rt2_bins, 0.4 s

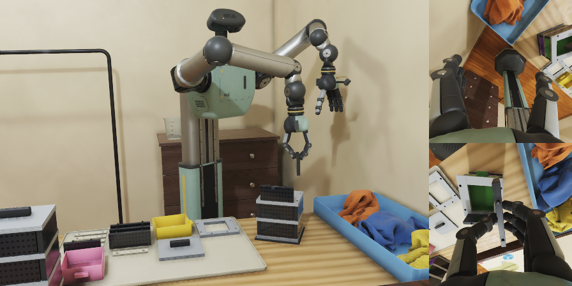R 542 -100 307, 4 2 -100, 82 57 5, 6, tips 0 -13 144, 23 11 146, 0 11 146, -23 12 146. L 482 204 445, 0 0 -100, 0 -100 0, 126, tips 0 76 145, 23 -74 147, 0 -74 147, -23 -74 147. Base. Camera 1373 -1314 607, -71 68 -17, 69 72 -3

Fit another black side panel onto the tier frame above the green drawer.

0 133 137 81 129 127 96 255 128 128 128 128 128 128 128 128 128 128 128 128 128 128 128 128 128 128 0 128 128 128 128 128 128 128 128 128 128 128 128 128 128 128
